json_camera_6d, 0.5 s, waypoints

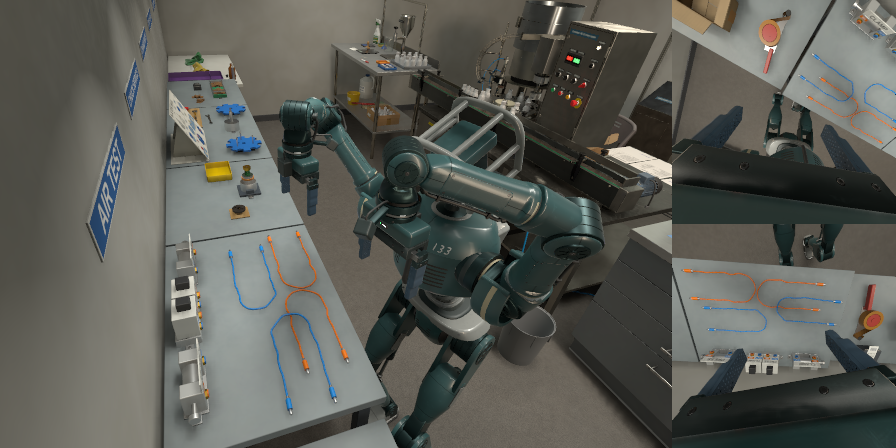R -93 -62 946, -5 82 58, 59 49 -64, 110. L 89 81 674, -5 82 58, -59 -49 64, 110. Base. Camera 952, 5 -81 -58
{"right": {"position": [-0.093, -0.062, 0.946], "rotation": [0.808, -0.309, 0.502, 0.588, 0.490, -0.644], "gripper": 0.110}, "left": {"position": [0.089, 0.081, 0.674], "rotation": [-0.808, 0.309, -0.502, -0.588, -0.490, 0.644], "gripper": 0.110}, "base": [0.000, 0.000, 0.000]}

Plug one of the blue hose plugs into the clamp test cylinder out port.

{"right": {"position": [-0.086, -0.009, 0.956], "rotation": [0.923, -0.230, 0.309, 0.385, 0.548, -0.743], "gripper": 0.095}, "left": {"position": [0.089, 0.081, 0.674], "rotation": [-0.808, 0.309, -0.502, -0.588, -0.490, 0.644], "gripper": 0.110}, "base": [0.000, 0.000, 0.000]}
